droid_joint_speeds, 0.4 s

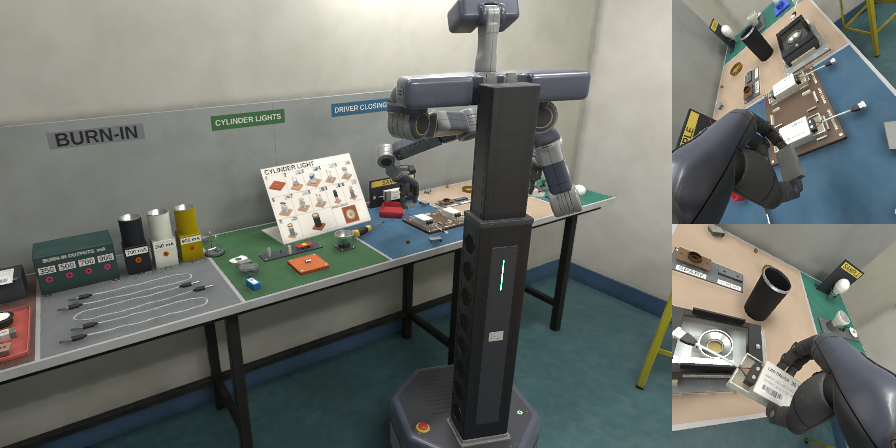R joints 107 23 -77 109 32 -76 -10, 401 -405 131, 1 2 -100, 99 -17 0, 39, tips 15 19 124, 23 73 126, 6 73 126, -10 42 56, -22 42 51. L joints -57 79 121 112 -36 -89 -130, 383 101 116, 0 0 -100, -50 86 0, 24, tips 15 -20 124, 15 -73 125, 6 -45 62, -10 -43 56, -22 -42 51. Torso joints 663. Base. Camera -1352 673 733, 92 -15 -36, -17 -98 -3

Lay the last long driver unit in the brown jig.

[-0.53, -0.31, 0.42, 0.09, 0.29, -0.46, -0.99, 0.75, 0.000, 0.000, 0.000, 0.000, 0.000, 0.000, 0.000, 0.000, 0.000, 0.000, 0.000, 0.000, 0.000, 0.000, 0.000, 0.00, 0.00, 0.00, 0.00, 0.00, 0.00, 0.00, 0.91, 0.000, 0.000, 0.000, 0.000, 0.000, 0.000, 0.000, 0.000, 0.000, 0.000, 0.000, 0.000, 0.000, 0.000, 0.000, -0.001, 0.000, 0.000, 0.000]
